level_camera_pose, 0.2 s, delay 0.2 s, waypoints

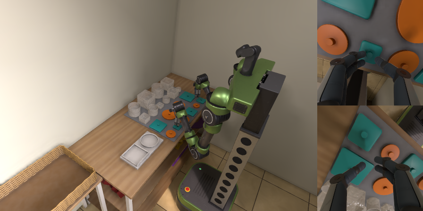R 410 1120 1579, 0 100 0, 10 0 -100, 19, tips 0 -19 146, 12 18 147, -12 18 147. L 215 1153 1221, 0 100 0, 34 0 94, 20, tips 0 19 145, 12 -18 147, -12 -18 147. Base. Camera 2009, 3 63 78, 100 -5 0
R603780645500600500510500400019t500500500i500500500m500500500 L554788555500600500534500594020t500500500i500500500m500500500 B500500500

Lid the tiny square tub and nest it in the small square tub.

R602780645500600500510500400020t500499500 L554793555500600499533501594021t500501500
